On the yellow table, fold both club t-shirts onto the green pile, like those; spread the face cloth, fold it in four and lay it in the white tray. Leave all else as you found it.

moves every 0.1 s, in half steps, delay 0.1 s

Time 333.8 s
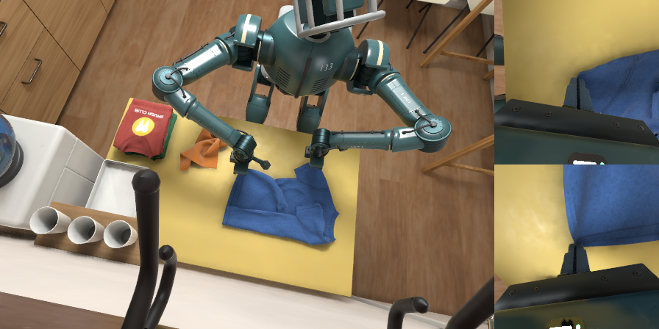C571 R509754335500600500480500402002e450678375 L584754341519598496479500402002e640666333

R498500518 L526500518499500496500
R499500520 L526500518
R501500519 L527500520501500497500
R502500521 L526500522500500496500e513490506
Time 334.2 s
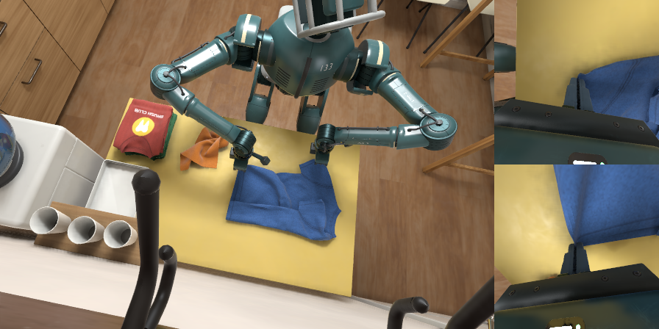C571 R509754338500600500480500402002e449678377 L589754344520598496479500402002e643666334

R503500525 L520500524
R504500526 L516500526
R504502526 L515502528499500498500
R504502528 L513502527499500496500
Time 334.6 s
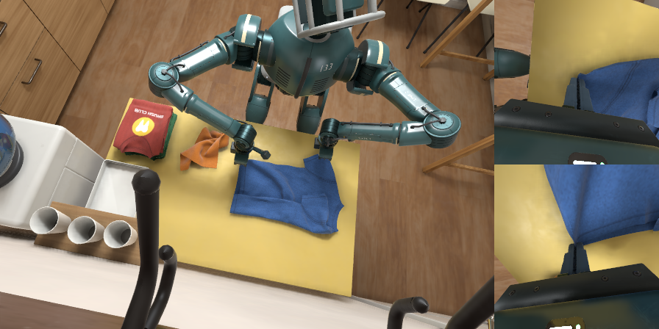C571 R510754345500600500480500402002e447678379 L594754350522597495479500402002e645665335

R505502524 L507502523
R504502516 L504502516
R504502509 L501502508
hold
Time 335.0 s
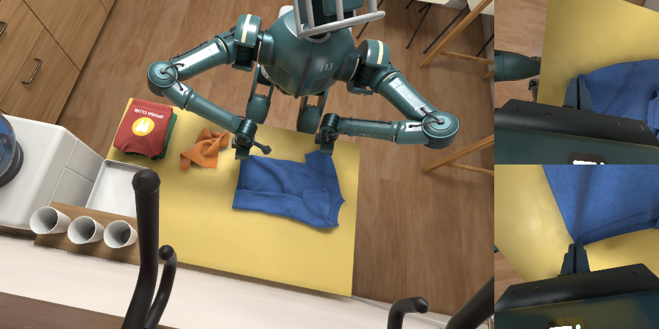C571 R511755348500600500479500402002e446678380 L595755354524597495479500402002e644665335

hold
hold
R499496498502500499500 L500488500503500501500
R499494498506500498500 L499474498504498500500
R499490498510500498500 L499462492509498501500
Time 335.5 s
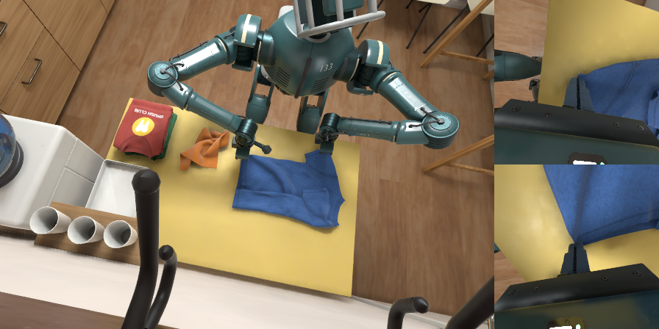C571 R511755349500600501480501402002e446678380 L595754354523597496479501402002e645665335

R499488496512500498500 L496456484510498503500
R500486494510500498500 L495454476510498503500
R499486492510500498500 L494456472510498503500e522484517
R498488490512500498500 L493462466510498503500e514486514
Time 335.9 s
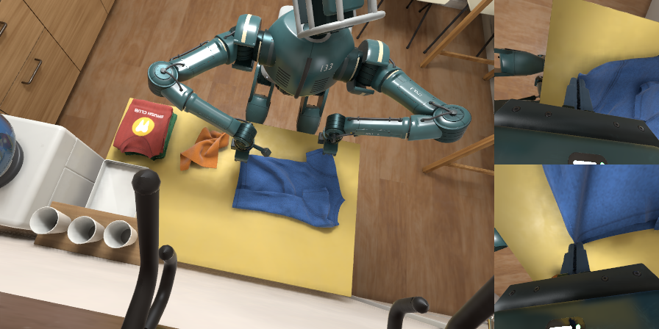C571 R511752348502600509480509402002e447678379 L594744351522598502481507402002e651661339

R498490490512500498500 L492466462509498501500
R498492490509500496500 L491468459509498501500
R498492488509500496500 L490472457509498501500
R498494488510500498500 L489476455508500503500
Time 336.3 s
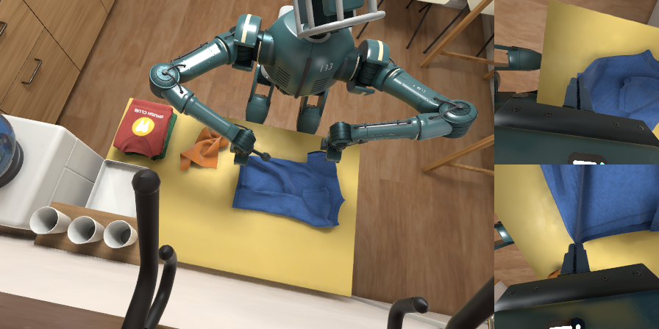C571 R510749345504598518480518404002e448678377 L592735342520597511482514403002e653660341

R498494488510500498500 L488480453508500503500
R498496488508500499500 L490484452507498502500
R499498487508500499500e509496490 L490488450507498502500
R497498486510500498500e514496486 L488492451507500502500
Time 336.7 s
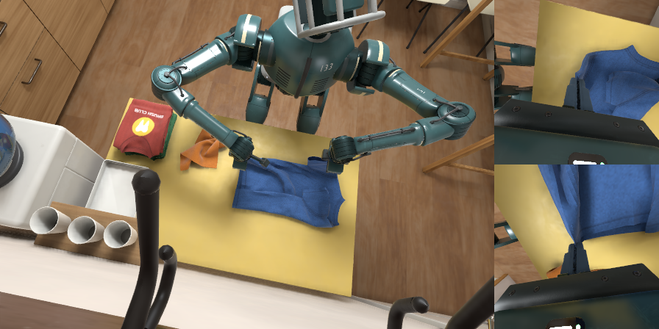C571 R510748343505597524480524405002e450678375 L590731333518597516483519403002e652660340

R497498486510500498500 L490494450507500502500
R497498486508500499500 L489496449507498502500e473504487
R497500486508500499500 L489500449507498502500
R497502486507500497500 L487504449507500502500
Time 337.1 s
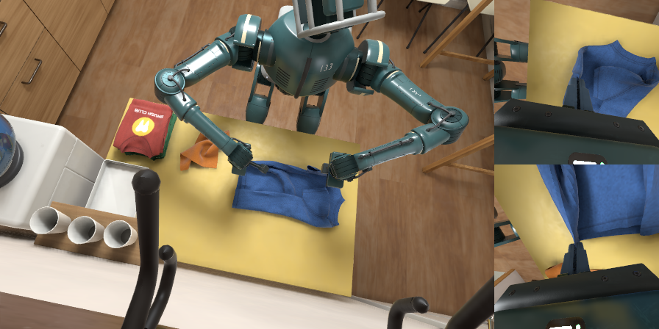C571 R509748340506595531481531407002e453678373 L588730321516596522483525405002e647662337

R499502485509500496500 L487506449509500501500
R497502486510500498500 L490510450507500502500
R498504488510500498500 L490514452507500502500
R498506490510500498500 L488518453508498503500e464522484
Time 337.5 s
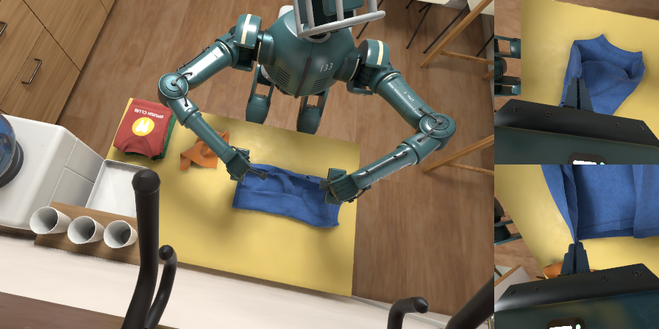C571 R509748337508593537481538409002e455680370 L585731310515595528483531406002e640666333

R498506488510500498500 L488522453508498503500e460520485
R498508488510502498500 L490528457507500502500
R498510488510500498500 L491532461509500501500
R498510490510500498500 L493536464510500503500
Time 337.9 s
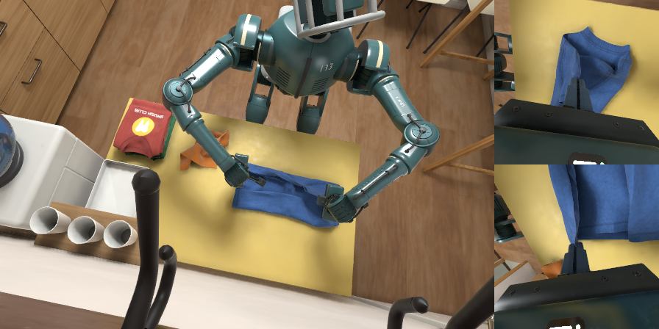C571 R508749334510589544482545413002e458682367 L583736300513593535483536408002e632671330

R499510492510500498500 L494540468510500503500
R498512494512500498500 L495544476510500503500
R500514496512500498500 L495546482510500503500
R501512497510500498500 L498538488507500502500
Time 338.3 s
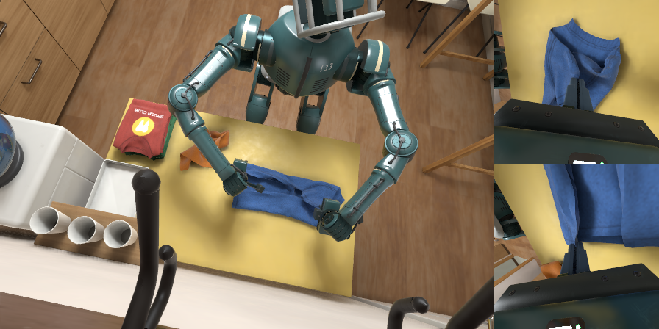C571 R508752332511585551482553417002e462685364 L581745293511590542482543412002e622681327

R499508498508500499500 L498528494504500500500
R497504499 L499516498
R500502500
hold
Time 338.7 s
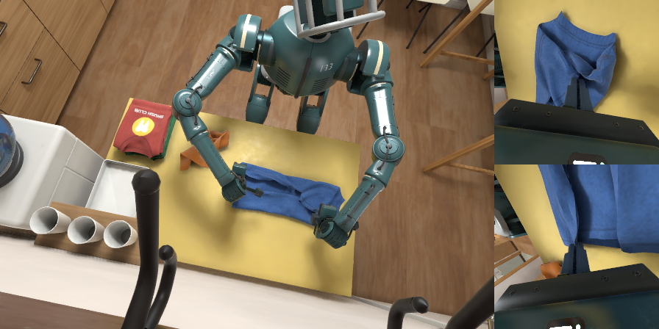C571 R508754332512582556483558420002e464688362 L581751292510588546482547414002e618687326

hold
R498500490
R497500480
R495500476
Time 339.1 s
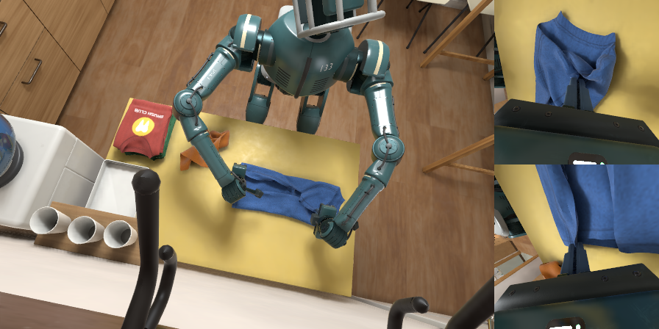C571 R507754330512582556483557420002e465688362 L581751292510588546482547413002e618687326

R494500479
R498500488
hold
hold
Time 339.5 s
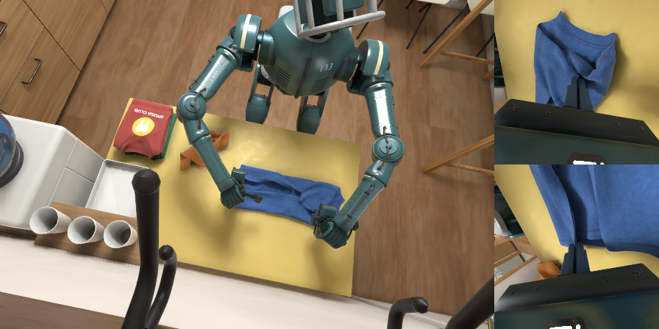C571 R507754327512582556483558420002e468689360 L581751292510588546482547413002e618687326

R499500498498500501510 L500498500500500500510
R499500498498500501512 L500498500498500501513
R499498498497500499500 L499498498496500501500
R499498498496500500506 L499498496496500501507
R499498496494500502500 L499498496496500501500
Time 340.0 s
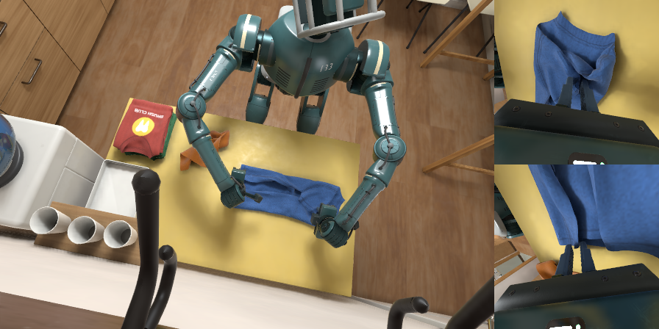C571 R507754326512583555483556419014e467689360 L581751291510589544482545413015e619686326

R497498493493500503500 L500496494494500502500
R495496482484500504500 L498496484486500503500
R496496472476500505500 L493496471478500504500e509478501
R493494464472500506500 L492494462476500505500
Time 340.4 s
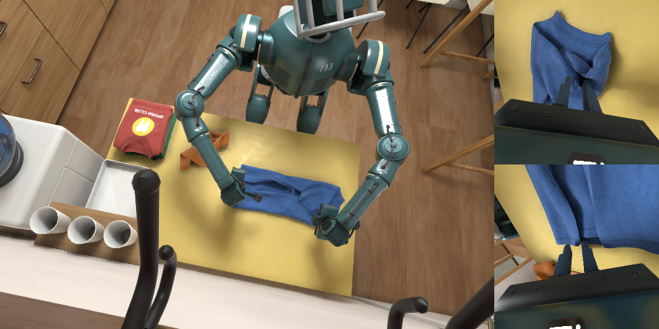C571 R506753323510588547482547414020e465686362 L580750288508593537481537409022e621683327

R492496462476500505503 L492494462481500505500
R494498474485500501500 L494496474488500502500
hold
hold
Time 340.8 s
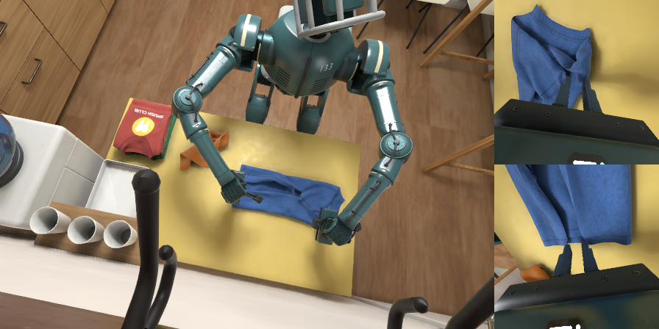C571 R505752317507594534481535408020e465684362 L579749282505597526480526406022e621682327

hold
hold
hold
R500488500494504502500 L500486500496504501503
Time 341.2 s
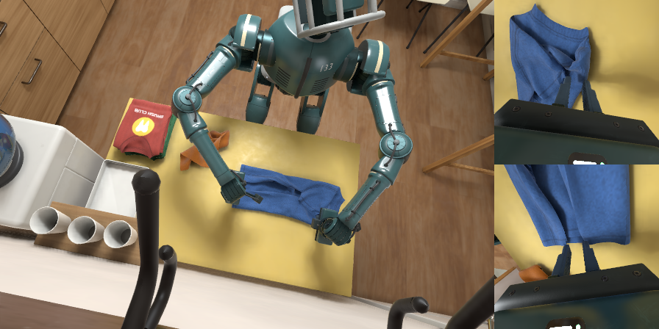C571 R505752317507594533481534408023e465684362 L579749282506597525480526405022e621682327

R498476501487508505505 L495470498491508504506
R498464501479514508500 L489454498483514506500
R497460503476518509500 L480448497479518508500
R498464507474520510500e472458532 L474454499479520508500e516460507
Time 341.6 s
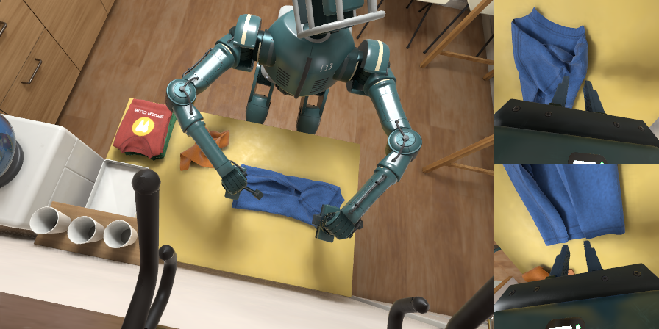C571 R504745318505598519470520407028e459678367 L576740282503599513470514406028e626675328

R499472509475522507503 L470466501481520507500e507464508
R499482509478524504500 L469478503484524504500e500478504
R501492508481528501500 L470488505490528502503e494490502
R502494510482528498500 L464494507492530501500
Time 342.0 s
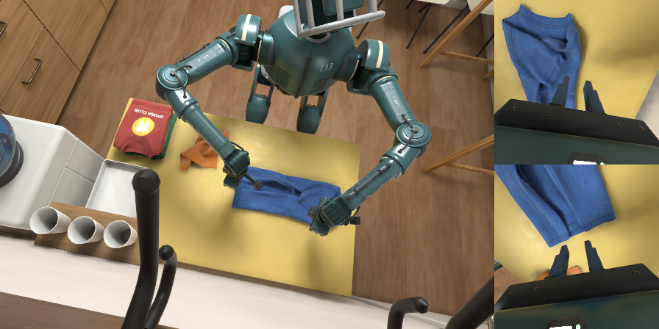C571 R504741319503600501452502412031e454672373 L570735282502600501453502412029e626670329

R502494512482528498500 L459496511491530499500
R503494514482530498500 L452494514489530500500
R501494515482530498503 L446492516489528500500
R502494516480528499500 L443494518491528499500
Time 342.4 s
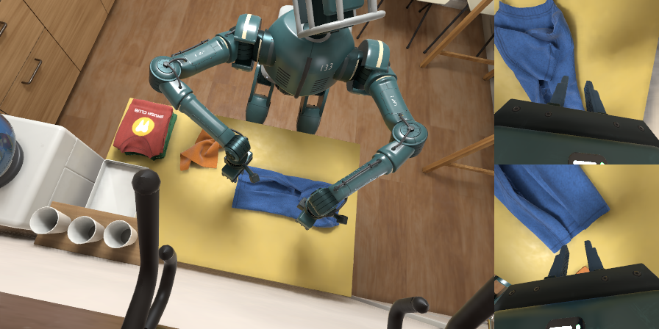C571 R505740322503599488436493423031e450670377 L561733284501600494436496423031e623669329

R502494516480530499500 L440496517491530499500e463492504
R503496518482530498500 L438496517492530501500e461492504
R502496516482530498500 L437496520490530502503e463494504
R504496516482530498500 L438496517489530500500
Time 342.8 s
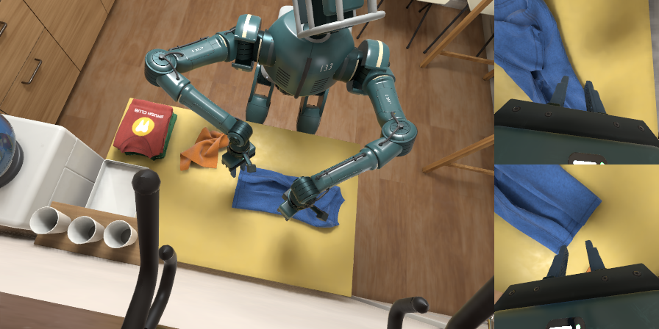C571 R505739326499596474421483441034e447669382 L548732288500599487420492440031e615667330

R503496514482530498500 L442496516491528499500
R502498510482528498500 L444498517491528499500
R502500510484528498500e502494499 L446500514491530499500
R504502511486530492500e502496499 L444504515492532497500
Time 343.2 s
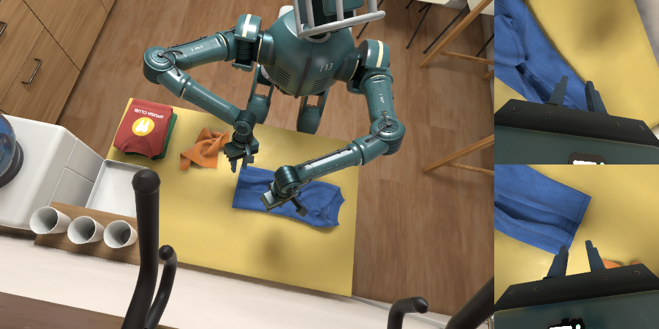C571 R506738328493592461410478463034e446668384 L535732292497598480409489460034e607667330

R506504510489530487500 L442508516493532494500
R506508510490530485500 L441516518493532494500
R505510509488530485500 L441520518493532494500e447512514
R507512508489530487500 L442524516493532494500e444514517
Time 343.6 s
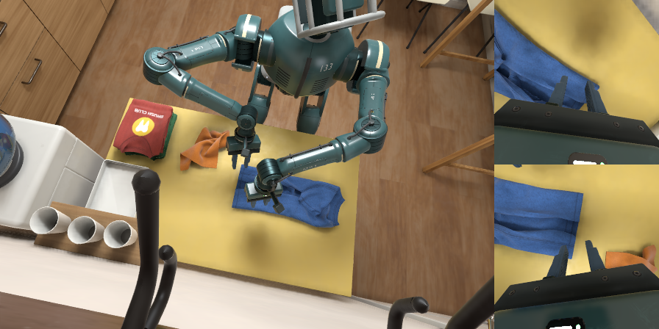C571 R507740331492588454402485490034e445670384 L520735296496597476401493487034e593670333

R507516508489530487500 L444530515493534494500
R506518504488530485500 L447536514493534492500
R506518504488528485500 L449534513493530494500
R505516502491522488500 L459530511494524496500
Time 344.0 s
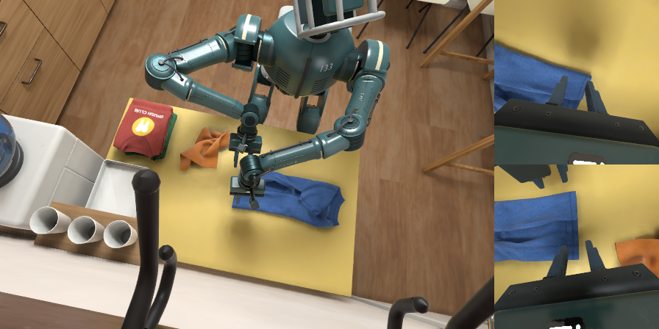C571 R509743332490585448401496513034e446675382 L508742299495596473401498512034e582677337

R504514500495516491500 L472522506497518497500
L485510501497510499500
hold
R500500500500500500500 L501500502500500500500
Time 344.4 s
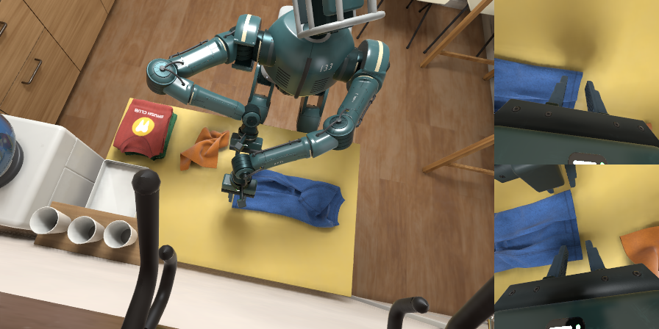C571 R509745332489584447402500520034e446677380 L504745300494596471402500521034e578679339

hold
L500502500
R502508499 L499508498499500498500
R504516499499500498500e504504494 L499516498
R503524497 L497524499499500498500
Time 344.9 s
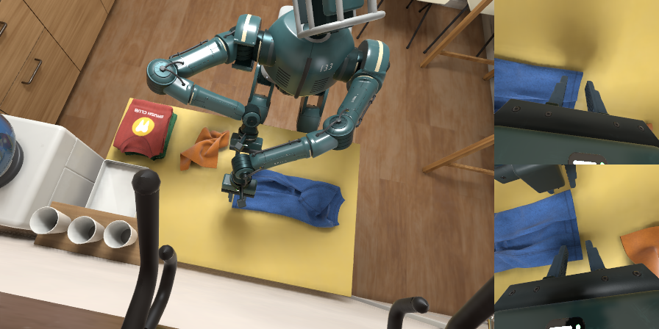C571 R509746332489584447402500520034e446677380 L504746300495596471402501521034e578680339

R503530497499500496500 L497530499499500496500
R504536499500500494500 L497534499500500494500
R503534497 L497532499
R505526496499500496500 L499528498499500496500
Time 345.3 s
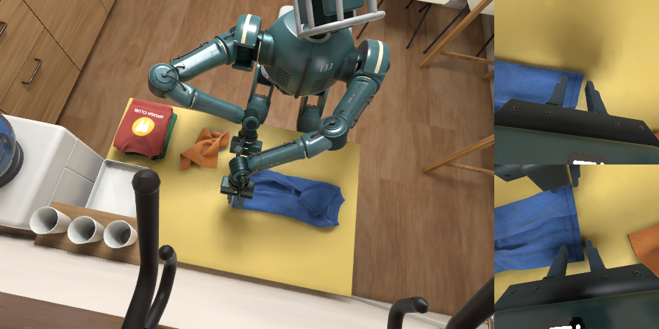C571 R510753332492584446402504521034e447682379 L504753300498596471402504521034e574686341

R506518498 L499518498
R500510500 L498510501
hold
L500502500
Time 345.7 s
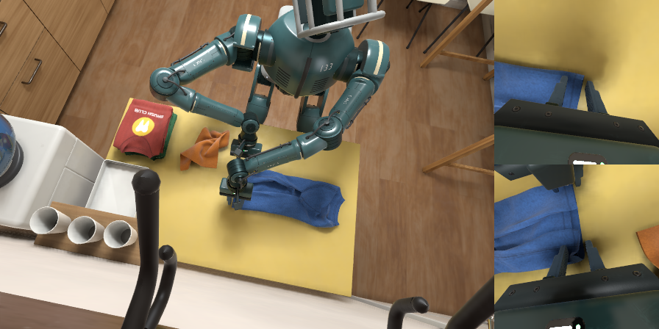C571 R511756331493584446402505520034e447684378 L504756300499595470402505521034e573687341

hold
hold
R500504500 L500504500
R500506500
L500506500
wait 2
R502506499502500499494 L502504499500500500493
R504506500502500499487 L504504499500500500486
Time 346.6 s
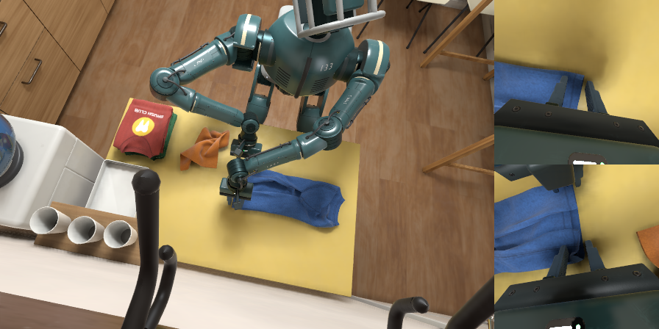C571 R511756331493584445402506520034e447684378 L504756300499595470402506521033e573687341

R506504500 L506504498e503494497
R506504500501500502480 L506506500503500501490e505492496
R506506498 L506506500
R506506498503500501480 L506506500501500502494
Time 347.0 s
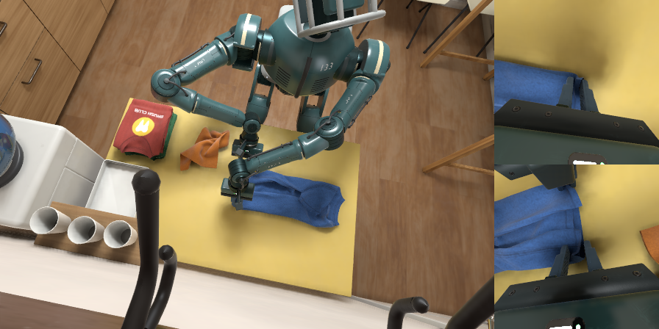C571 R513756331493583445402506520020e448684377 L505756299499595470402505521014e574686341

R504506499 L507506497500500500500
R504506499502500499494 L506506498
R504506500 L507506497
R504506500 L508506499
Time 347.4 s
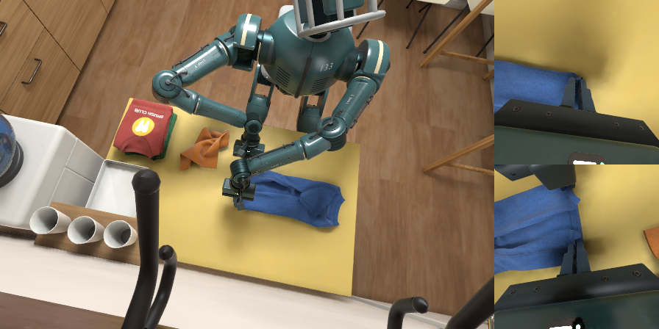C571 R514756330494583445402506520004e449684376 L506756299499595470402505521007e576685340

hold
L504506499
hold
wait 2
R496504501501500502500e505490496 L497504499
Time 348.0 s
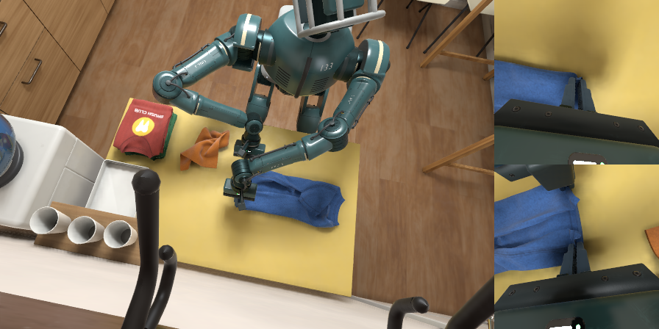C571 R514756330494584445402506520004e449684376 L507756299499595470402505521007e576685339

R492500501501500504500e500488500 L492502501501500502500
R484496502 L485498501500500504500
R480492503501500504500 L480494503498500505500
R478490504502500506500 L478492504498500505495
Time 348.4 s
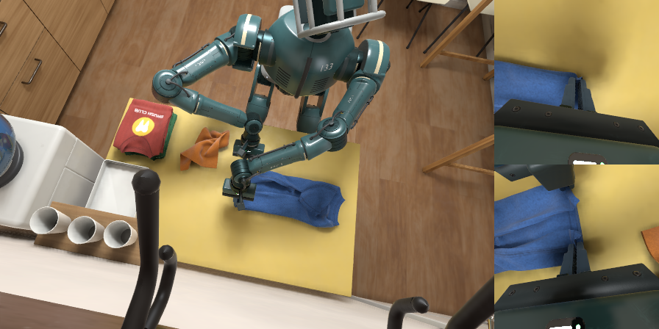C571 R512755331492584446402504520004e448682377 L505756299497595470402503521007e575685340

R480490503 L478490504498500505500
R484490502501500504500 L481492501
R487494501 L487494501499500503500
R494496500
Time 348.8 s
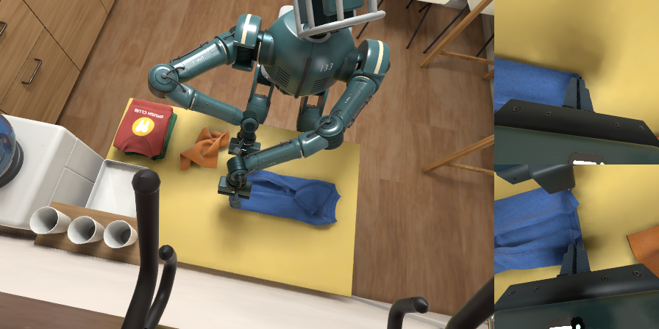C571 R508753331490584447402501520004e446681379 L501754300494595468402501521003e573685342

hold
R500500500
hold
R500498500 L500498500
R502486499 L500486500501500502500
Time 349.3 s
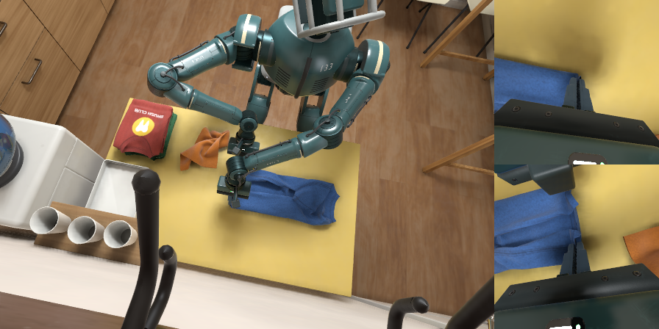C571 R507753331489584447402500520004e446681380 L500753300494595468402500521003e573685342

R504472499 L502472499501500504500
R508456499 L509456496502500506500
R516444496e507466497 L518444495503500507500
R526442494499500498500e516460492 L524442495503500507500
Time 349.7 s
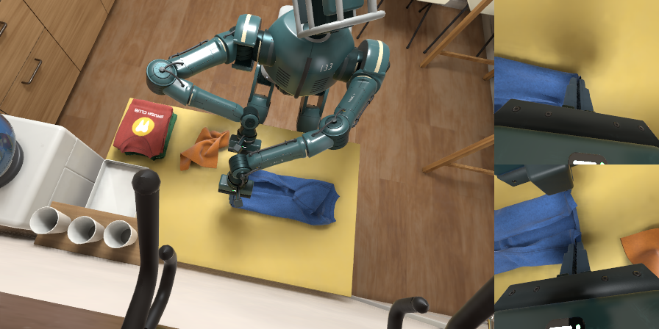C571 R509745331489584447402501520004e446678381 L501746299491595469402497521003e576681340

R531446492 L530444495503500507500e549456481
R536450493 L538450492503500507500e552460480
R541452491 L543452490503500507500e557464480
R547458488499500498500 L545458489503500507500
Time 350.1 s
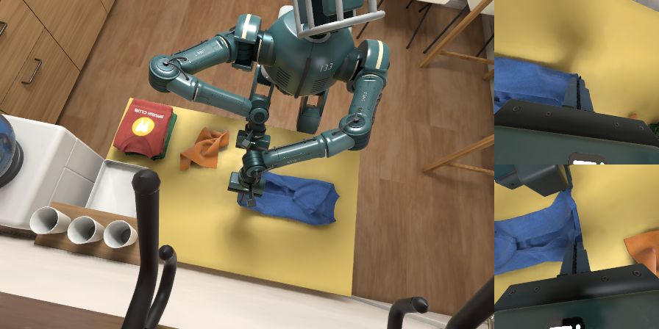C571 R516733330490584446402502520004e450670378 L509734298485594471403491521003e587672335

R551462489 L549462488502500506500
R553466488 L551466489504500505500
R555470487 L556470489504500505500
R555474487501500497500 L557474487502500506500
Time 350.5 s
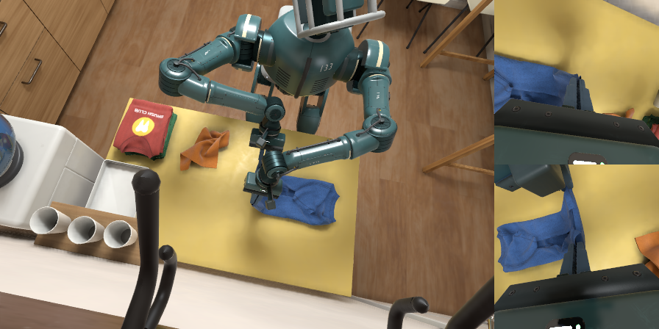C571 R527725327491584446402502520004e459664371 L520726296481594472403486520003e601667332

R558478489e551480472 L557478487502500506500e565484496
R560482488499500498500 L559482486502500506500
R561484487 L561484487502500506500
R563488486 L561488487502500506500
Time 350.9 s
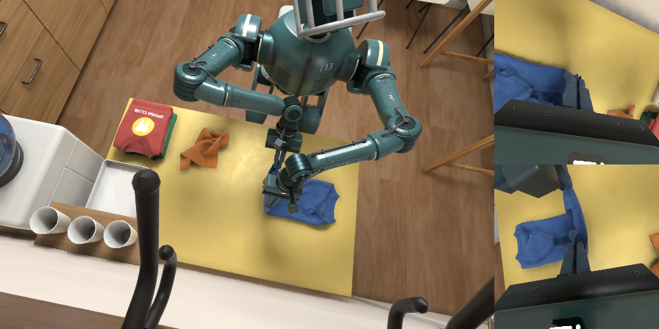C571 R540721324492584446402504520004e470660365 L533721293476594473404482520003e615664331

R563492486499500498500 L561492487502500506500
R563496486 L561498487502500506500e562500506
R561500487 L561502485504500505500
R561504487499500498500 L563502485504500505500
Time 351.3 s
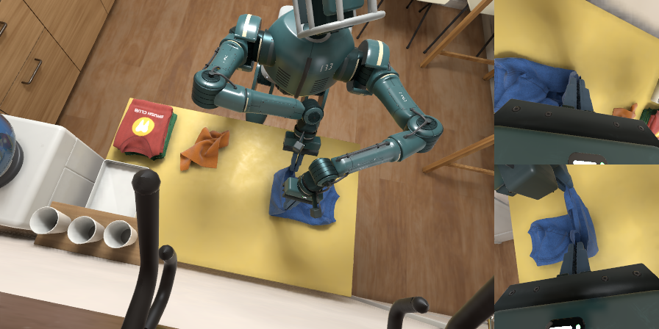C571 R554719321492584446402504521004e483660359 L547719290472593475405477520003e630664331

R561506485 L561504487502500506500
R561510485499500498500 L561510487502500506500
R561516487 L561516485502500506500
R561520487499500498500 L559520486502500506500e553516516
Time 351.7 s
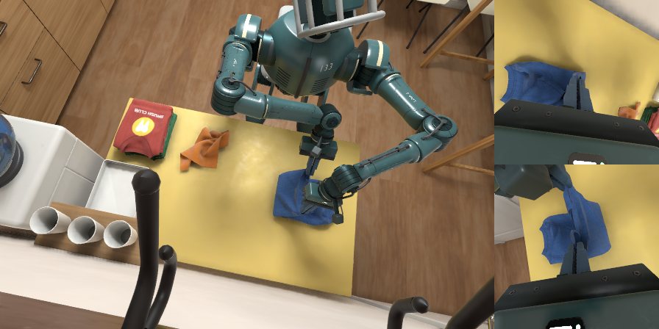C571 R568721318493584446402505521004e496661355 L560721287468592477406473520003e643667333

R558522489 L558524489502500506500
R554528490 L554528490502500506500
R553534488499498498500 L551532489502500506500
R551538487e551520498 L550536490502500506500
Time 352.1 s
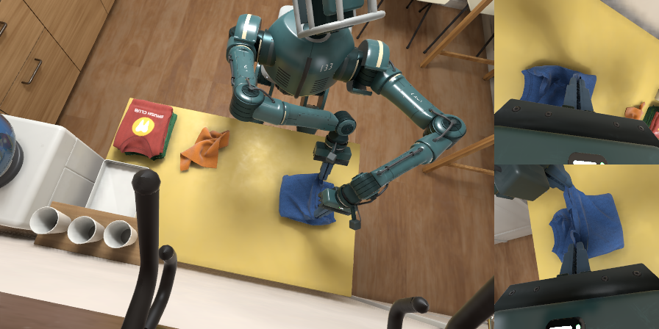C571 R580727316493584446402506521004e509666353 L573727284464591478407468519003e654672337

R546540491499500496500 L546542491503500507500
R540546493 L541548491503500507500
R536552493 L535552491503500507500
R528554494499500498500 L528556494503500507500e519524510
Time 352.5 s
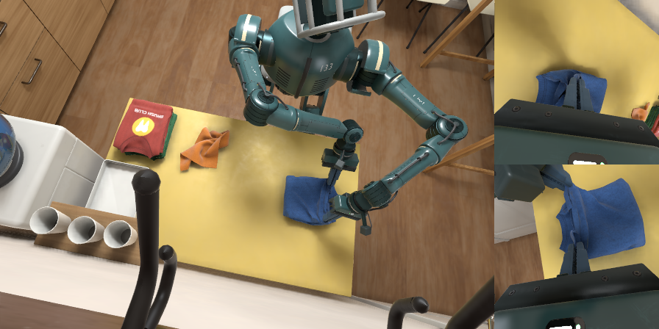C571 R590737314495584446402507521004e520671353 L582736282460589480409463519003e662679340

R520556497 L520558497501500508500
R512548498 L510548498
R506536498499500498500 L506536500501500504500
R500518500 L502518499
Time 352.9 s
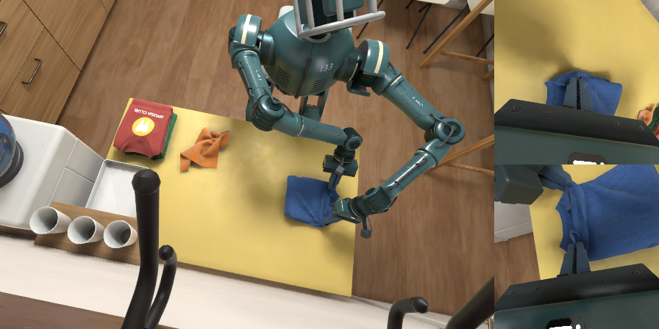C571 R594748313495584445403508521004e526679352 L586748281455587481411458519003e666686342

hold
R500500500
hold
R500500500500500500506 L500500500500500500510
R500500500499500498500 L500500500499500498506
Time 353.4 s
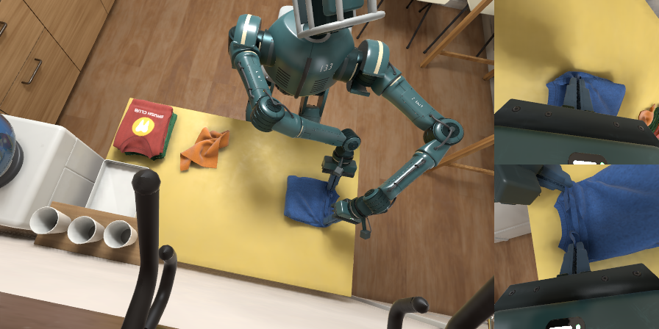C571 R594749313496584445403509521004e526680352 L586749281455587481411458518003e665686342

R502500499499500496510 L502500499499500496514
L502500499500500496500
R503502501500500496506 L503500501500500494520
R506502500499500492500 L506500500498500490500
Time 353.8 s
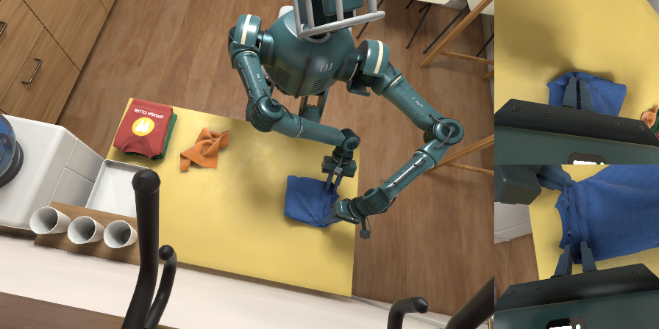C571 R594749313497583445403511521021e525680352 L587749281457588481410460519013e665685341

R512502498498500490500 L512502498497500486500
R528502494496500484500 L526500494494500479500
R538502492495500481504 L538498492494500474504
R528492496499498485500 L529490493496500474500e487474494
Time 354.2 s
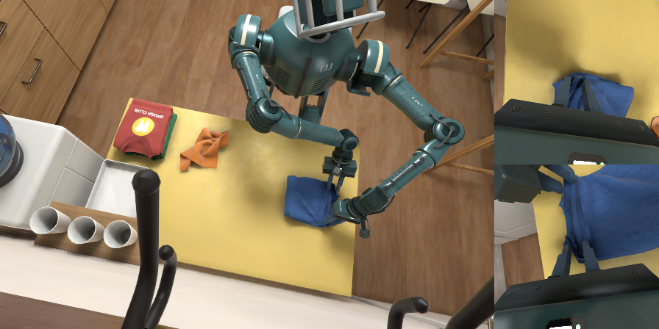C571 R599750312506582443404521521027e525682352 L591749281469593478406474520026e664682341

R512480498 L516480496498502477500e482470492
R501468497 L504470500500500483500
R496462501501500502503 L499464503502500489503
R490458502501500504500 L494462502502500493500
